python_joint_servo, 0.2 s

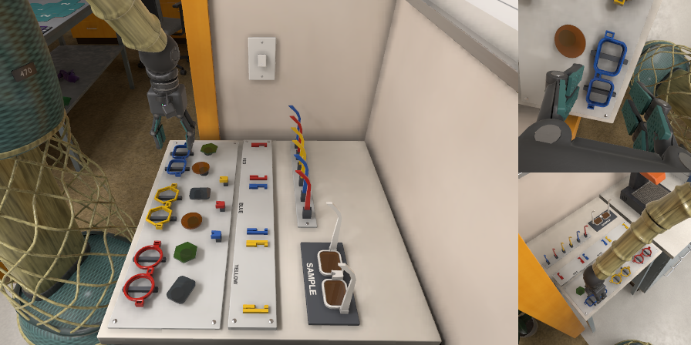R joints 129 2 44 122 -65 -38 -18, 524 88 75, 0 0 -100, -95 -30 0, 67. Torso joints 735. Base. Camera 990 -554 592, -26 72 -64, 94 34 0
arm.servo_j([2.259, 0.041, 0.765, 2.122, -1.130, -0.656, -0.316])
arm.gripper.move(0.067)
torso.move(0.735)
base.move(0.000, 0.000, 0.000)

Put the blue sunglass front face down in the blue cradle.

arm.servo_j([2.242, 0.023, 0.748, 2.123, -1.161, -0.630, -0.320])
